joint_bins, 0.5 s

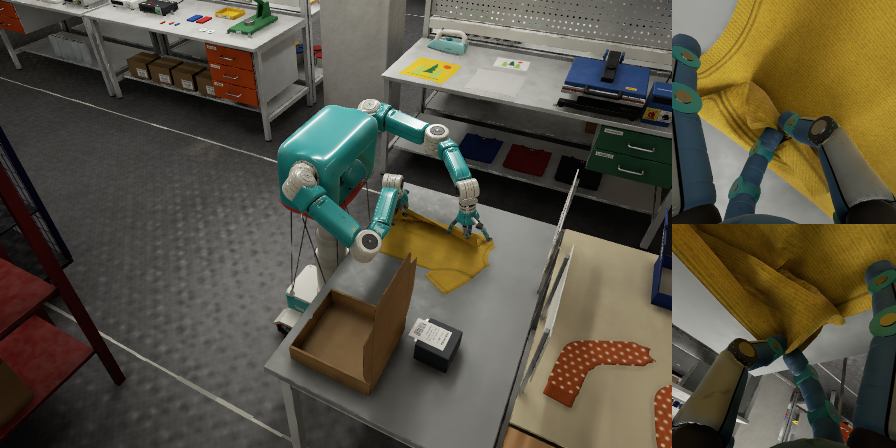R joints 62 21 -63 119 -117 80 101, 298 63 865, 0 46 -89, -100 0 0, 0, tips 0 -4 123, 75 0 122, 0 9 123, -75 0 122. L joints 91 15 -80 50 -95 78 -36, 593 25 867, 16 0 -99, 1 -100 0, 0, tips 0 4 124, 77 0 122, 0 -10 124, -75 0 122. Torso joints 393. Base. Camera 843 -1386 2131, -38 65 -66, 87 49 -3

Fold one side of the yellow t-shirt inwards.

125 132 127 131 127 127 126 0 128 128 128 128 128 128 128 128 128 128 128 128 127 114 125 114 124 122 128 0 128 128 128 128 128 128 128 128 128 128 128 128 128 128 128 128
